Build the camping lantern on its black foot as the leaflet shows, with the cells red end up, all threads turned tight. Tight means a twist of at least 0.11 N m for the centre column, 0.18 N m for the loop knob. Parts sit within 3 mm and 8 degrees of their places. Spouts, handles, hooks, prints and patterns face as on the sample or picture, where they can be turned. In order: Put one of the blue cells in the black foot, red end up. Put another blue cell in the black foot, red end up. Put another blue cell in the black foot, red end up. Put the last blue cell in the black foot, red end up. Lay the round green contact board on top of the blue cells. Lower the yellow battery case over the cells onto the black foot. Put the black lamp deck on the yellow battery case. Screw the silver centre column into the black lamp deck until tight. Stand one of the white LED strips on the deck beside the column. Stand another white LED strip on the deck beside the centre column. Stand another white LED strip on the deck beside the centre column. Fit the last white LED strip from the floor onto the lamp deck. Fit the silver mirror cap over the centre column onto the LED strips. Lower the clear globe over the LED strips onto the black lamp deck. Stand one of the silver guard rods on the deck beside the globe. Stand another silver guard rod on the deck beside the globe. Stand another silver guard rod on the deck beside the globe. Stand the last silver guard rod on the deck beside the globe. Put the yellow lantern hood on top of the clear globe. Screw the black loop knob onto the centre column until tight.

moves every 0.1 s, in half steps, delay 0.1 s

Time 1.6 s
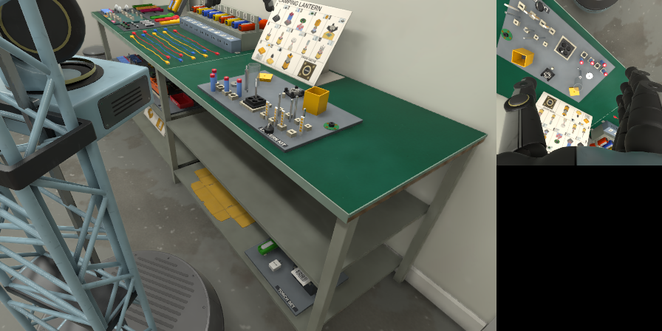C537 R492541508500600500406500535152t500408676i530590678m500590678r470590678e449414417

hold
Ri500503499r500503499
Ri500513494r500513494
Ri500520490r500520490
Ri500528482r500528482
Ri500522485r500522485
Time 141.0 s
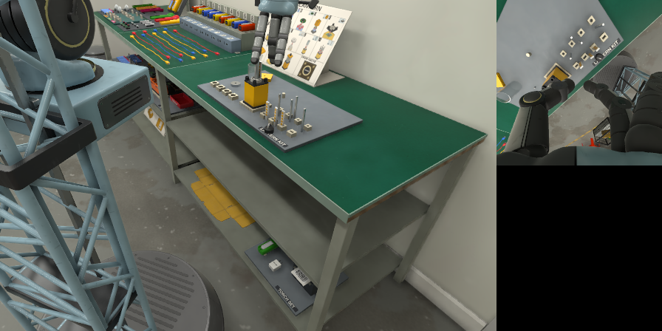C537 R520574470497600492462492408015t500480676i530622659m500518678r470623659e438428455

R530588425500572500500r500502498
R522582440500562500500
R514570461500548498500
R508556477500534498500i500503497
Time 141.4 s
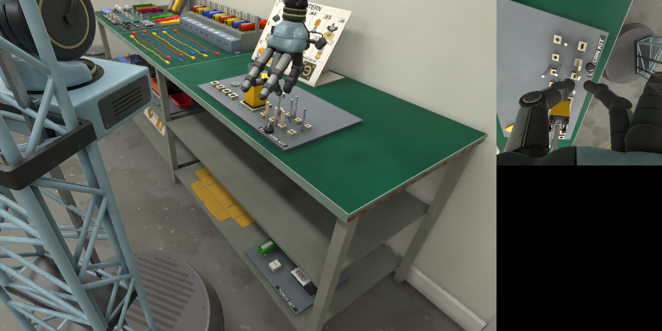C537 R525591458494600495425492434015t500479676i530623659m500518678r470625657e451437463

R505542488500522500500e529524513
R503532494500512500500e521516508
R500524498e514512505
R498522500e510512505
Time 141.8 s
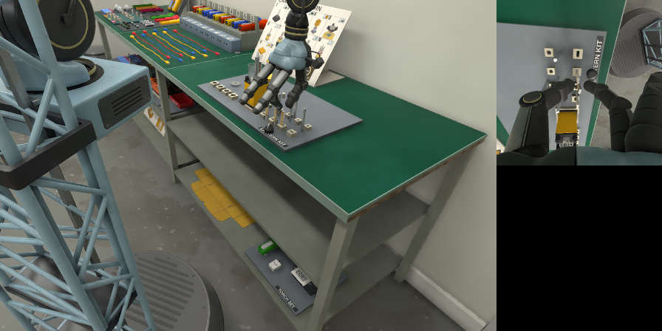C537 R525599456493600496418492443015t500479676i530622659m500518678r470625657e455442465

R500520500e510512505
R500520500e512510505
R500514500e510506505
Re504504502
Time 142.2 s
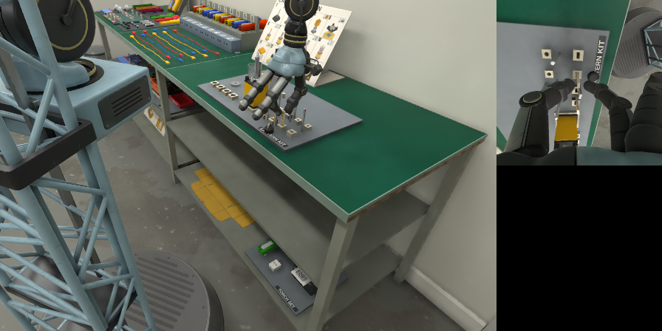C537 R525603456493600496418492443015t500479676i530622659m500518678r470625657e458444466

hold
hold
R500500502
hold
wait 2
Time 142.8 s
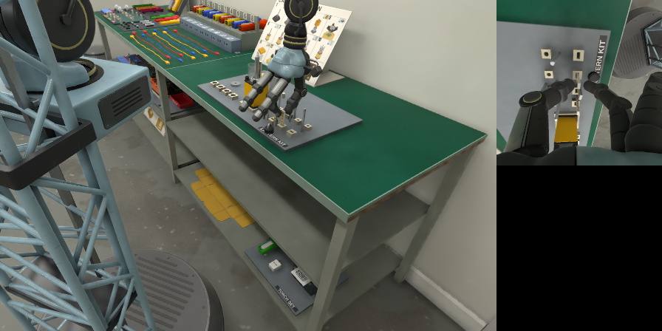C537 R525603456493600496418492443015t500479676i530622659m500518678r470625657e458444466

hold
Rt500503500i500502498m500497500
R500500500498502500500t500505500m500496500
Rm500496500
Rt500505500i500503497m500496500
Rt500505500m500496500
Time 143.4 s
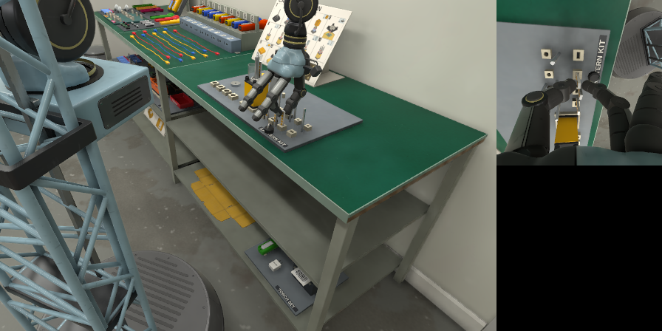C537 R525603456493600495418492444007t500484676i530621660m500514678r470625657e457444467

Rm500496500
Rt500505500m500495500
Rt500501499m500497499
Rt500504498i500501499m500492496r500495504
R500498500t500508496i500497502m500487493r500493506
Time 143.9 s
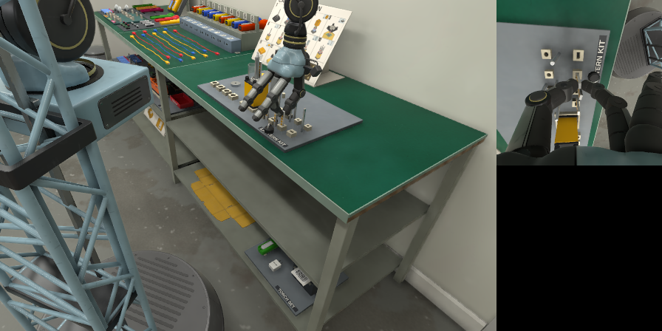C537 R525603456493600495418492444002t500487676i530621661m500512678r470625657e457444467

R500488500t500509496i500494505m500486494r500493506
R500474500t500509496i500493505r500492506
R500468500i500495504r500492506
R500470500i500496503r500492506
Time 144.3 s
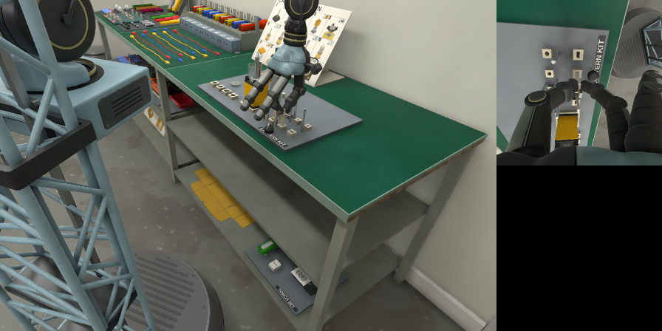C537 R525599456493600495418492444000t500487675i530612667m500510677r470616664e455442466

R500482500i500495504r500492505
Ri500497502r500492505
Rr500492505
Ri500499500r500492505
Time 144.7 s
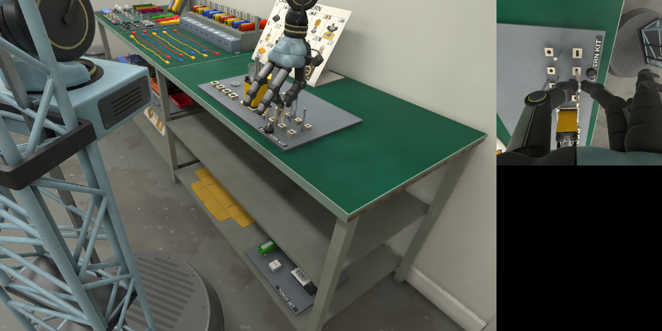C537 R525596456493600495418492444000t500487675i530608671m500510677r470606670e453441465

Ri500499501r500493504
Ri500498501
Ri500496502
R500498498i500498501r500498501
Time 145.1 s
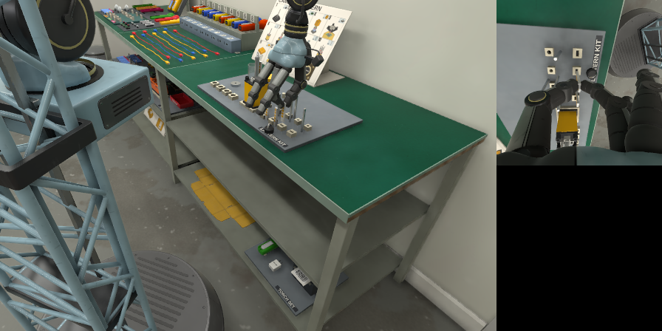C537 R525596456493600495418492444000t500487675i530604672m500510677r470599675e453441465

Ri500497501
Ri500496502
hold
Ri500495502r500499500
R498492498
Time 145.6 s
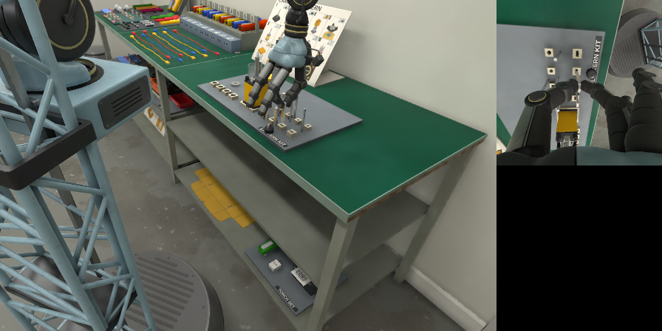C537 R525596456493600495418492444000t500487675i530600674m500510677r470597676e453441465

R499480494500498500500
R494472479500496500500i500497501r500498501
R490476463500492500500
R487492448500490500500
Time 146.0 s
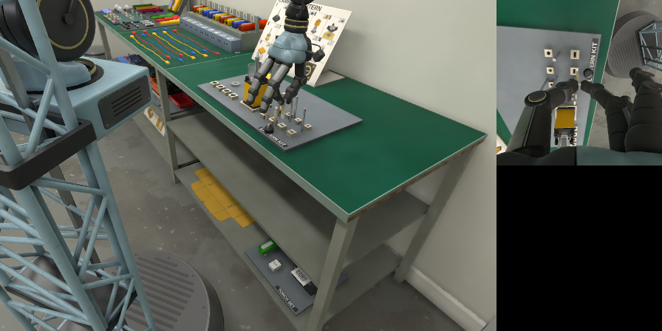C537 R524592452493600495420492441000t500487675i530595676m500510677r470595676e452437461

R488512442500490502500
R489528451498492502500
R493536469498494502500
R495534485
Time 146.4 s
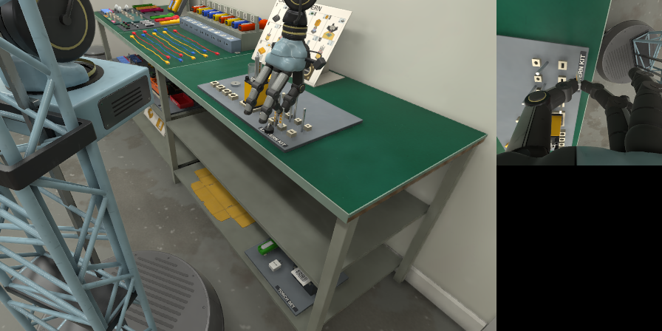C537 R522597442493600494424490436000t500487675i530595676m500510677r470595677e456437458

R499528494
R498522500
R498520500
R500516500
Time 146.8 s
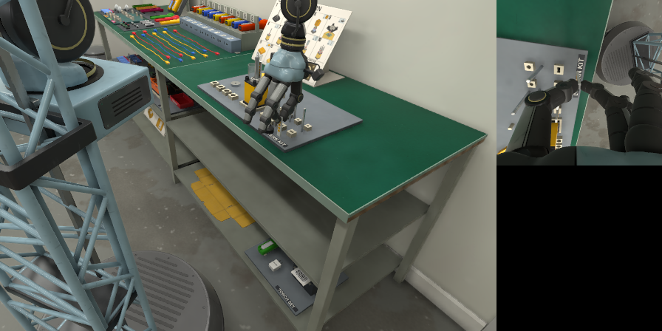C537 R522601442493600494424490436000t500487675i530595676m500510677r470595677e460440460

hold
hold
hold
hold
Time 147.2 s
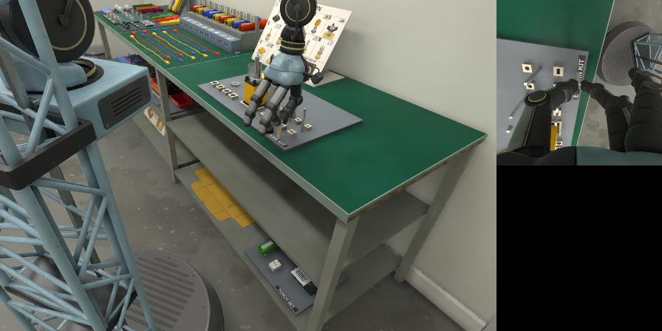C537 R522602442493600494424490436000t500487675i530595676m500510677r470595677e460440460

R500504500
R500506500
hold
R500500500500500498500
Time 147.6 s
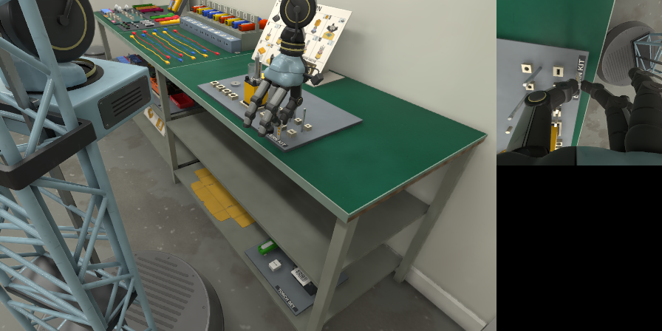C537 R522603442493600494424490436000t500487675i530595676m500510677r470595677e461441460

hold
hold
Rt500507498m500490496
Rt500502499m500497499
Rt500499500m500501500
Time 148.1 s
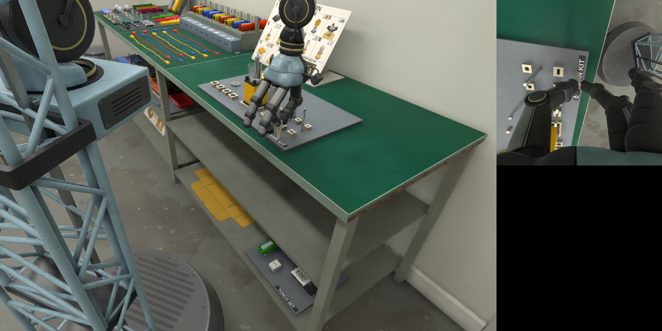C537 R522603442494600494423491436002t500486675i530595676m500512678r470595677e460440460

hold
Rt500499500
Rt500499500m500501500
Rt500497500m500503500
Rt500492500i500510495m500508500r500510495
Rt500491500i500519489m500508500r500517491
Rt500493500i500520488r500517490
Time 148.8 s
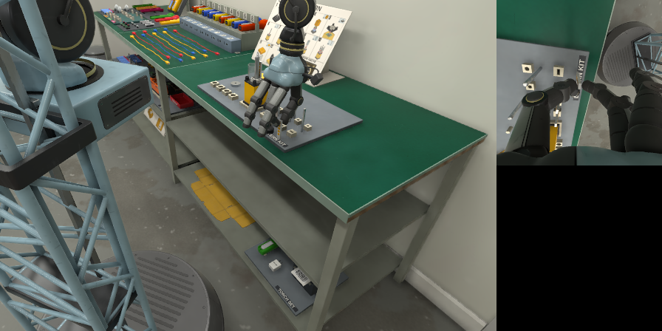C537 R522603442494600494423491436014t500480676i530603672m500518678r470603673e460440460

Ri500519487r500515490
Rt500499500i500513491r500512491
Ri500508494r500512491
Ri500504497r500508493
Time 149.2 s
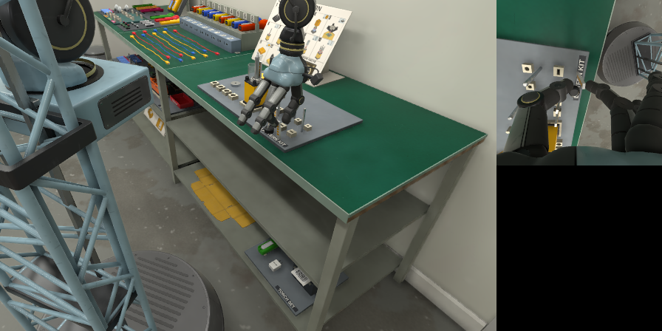C537 R522603442494600494423491436021t500477676i530623658m500521678r470620661e460440460

Ri500501499
Ri500503497r500503497
R500496500500498500500i500502498
R500486500500490500500i500503498
